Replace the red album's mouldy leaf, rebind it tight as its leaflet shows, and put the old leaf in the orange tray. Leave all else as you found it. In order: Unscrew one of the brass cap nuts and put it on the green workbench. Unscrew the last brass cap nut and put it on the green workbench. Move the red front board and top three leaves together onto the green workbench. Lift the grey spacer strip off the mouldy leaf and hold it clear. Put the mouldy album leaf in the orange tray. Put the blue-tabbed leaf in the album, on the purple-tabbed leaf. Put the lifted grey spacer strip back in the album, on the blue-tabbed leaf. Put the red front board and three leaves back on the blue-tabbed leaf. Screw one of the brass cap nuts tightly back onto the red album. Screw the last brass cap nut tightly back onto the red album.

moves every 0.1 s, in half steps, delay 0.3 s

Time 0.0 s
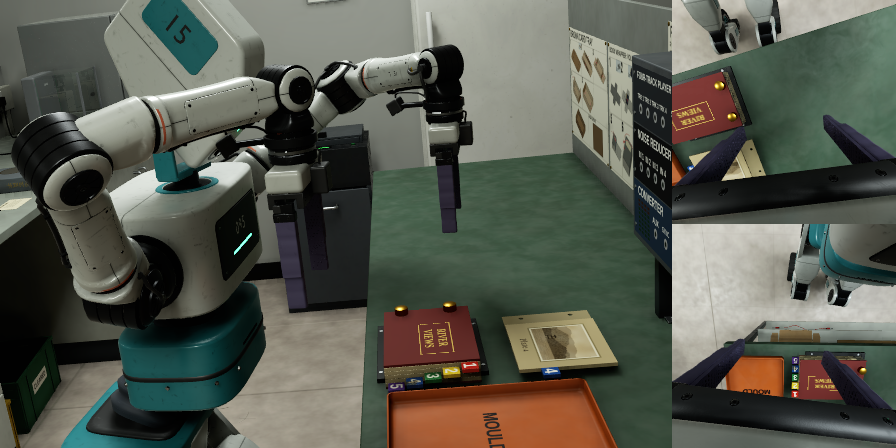C517 R479605523500600500519500598128e421543476 L538614612500600500519500598128e497560673

hold
B499500506
B498500521
L500500502 B497500536
B496500541
R502500502 L500500502 B497500533
R500500500 B498500516
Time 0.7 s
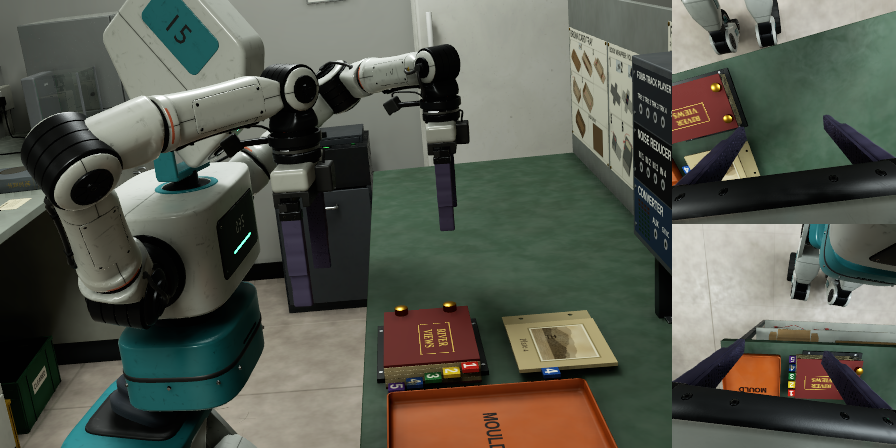C517 R481605526500600500515500599128e423543477 L537614617500600500515500599128e494560675

L501500496
hold
hold
R500500500
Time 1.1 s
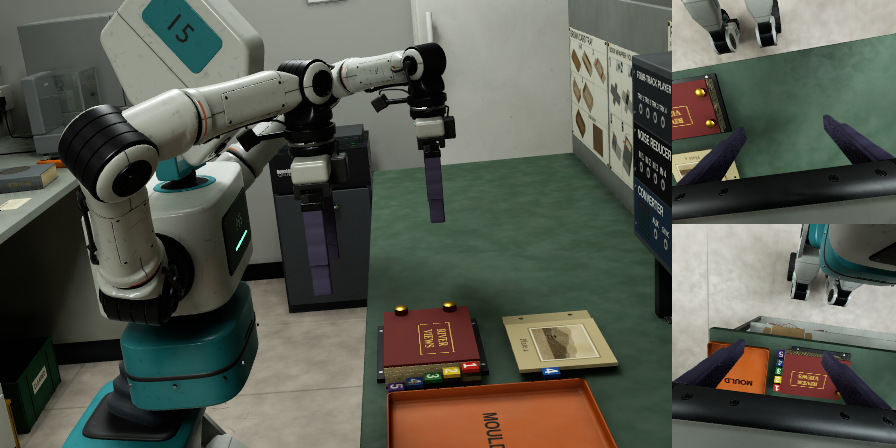C517 R485605532500600500507500600128e433543479 L533614627500600500507500600128e484560683

hold
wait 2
R503498496500504500500
R503496490502508498500
R506492485505514497500
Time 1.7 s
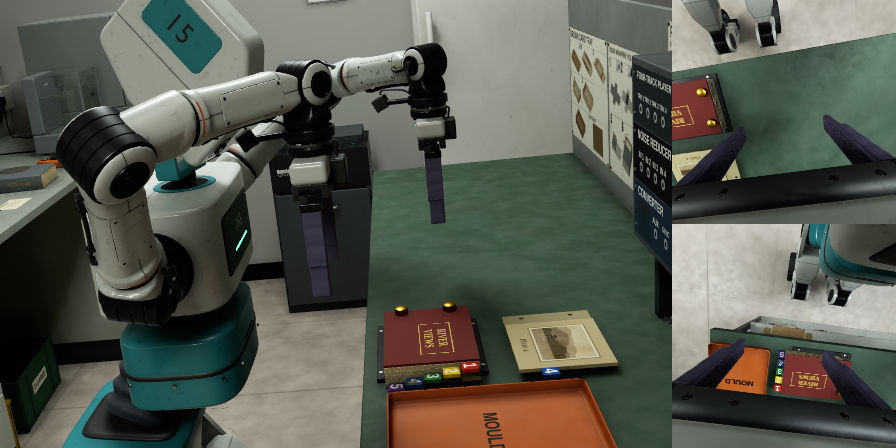C517 R485605532500600500507500600128e432543478 L533614627500600500507500600128e485560683

R507490479505520495500
R510486471505526493500e472508486
R511484465507532493500e466510485
R512482459511536493500e465516479
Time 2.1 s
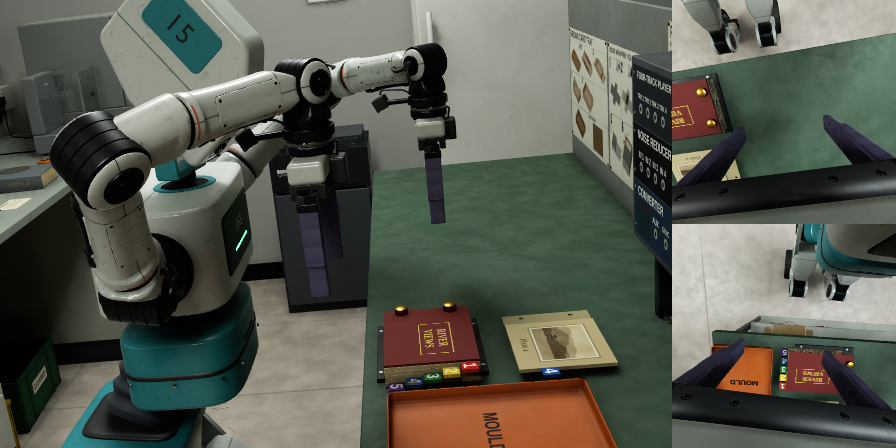C517 R486603529502600502515497599128e431544477 L533614627500600500507500600128e485560683

R511482453513540494500e463522475
R509484449515546492500e459528474
R509486447519548493500e457534472
R508486443521550495500e460540470
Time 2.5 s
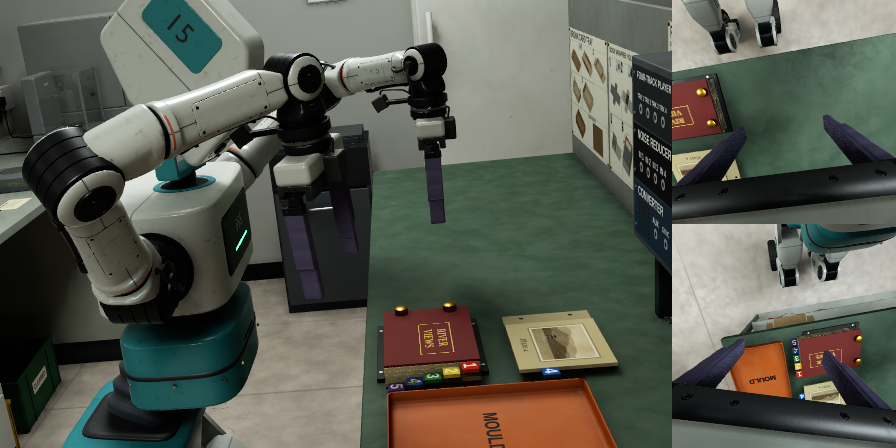C517 R488600521508599508539489592128e424547473 L533614627500600500507500600128e485560683

R508490439525554497500e462546470
R506496440527554498500e464552471
R506500442530554500500e468558469
R508506445534554505500e476562470
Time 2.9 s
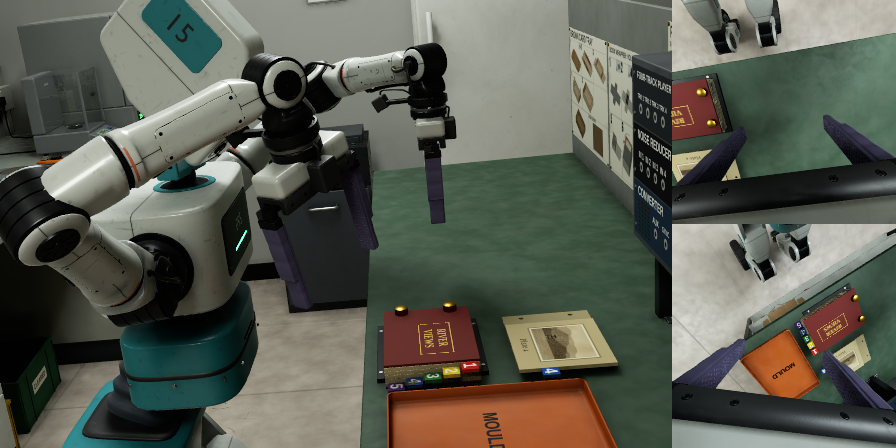C517 R490597509518597519569474568128e415555466 L533614627500600500507500600128e485559683

R511514449535552507500e484568472
R514522458537550509500
R517526468539548513500
R521532479538544517500e513572478
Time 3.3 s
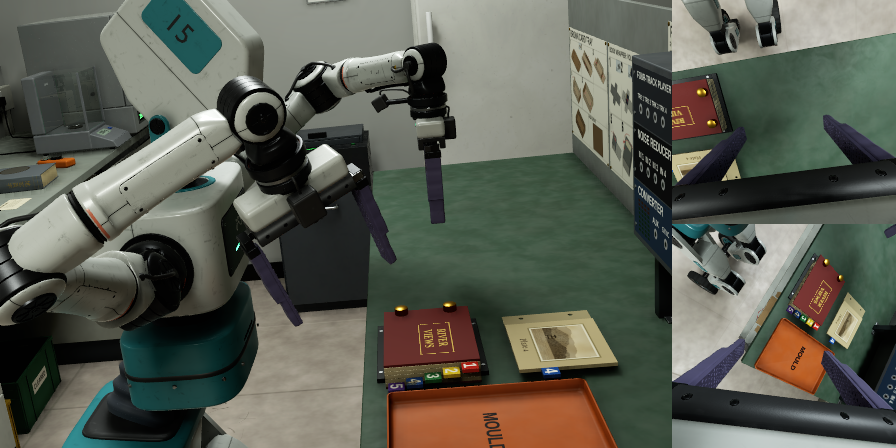C517 R491597497528590533589463526128e408568459 L533614627500600500507500600128e485560683

R528536490539540522500e529572480
R534538501537534525500e539570483
R539536513535530527500e550560487
R543536528530528530500e557554494
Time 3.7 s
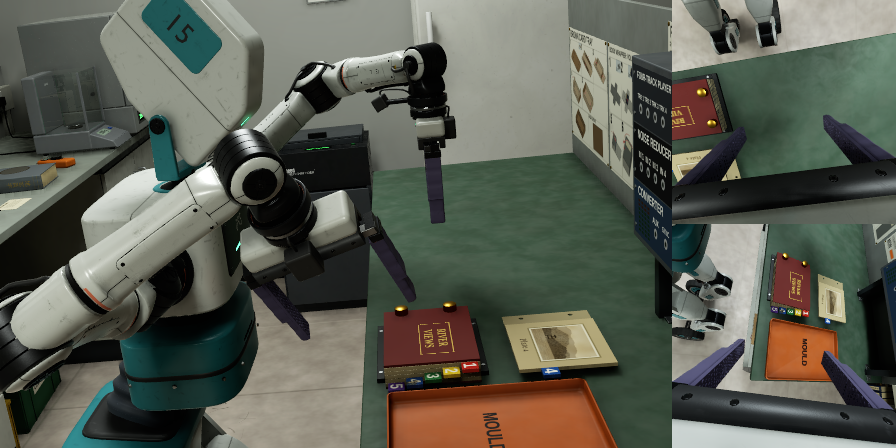C517 R496603491533581548594472483128e408585454 L533614627500600500507500600128e485560683

R545536537526526534500e567546497 Le500500500
R545536542521522537500e572532502
R544532546515520538500e574518508 Le500496502
R542536548508520542500e573508512 Le498498500
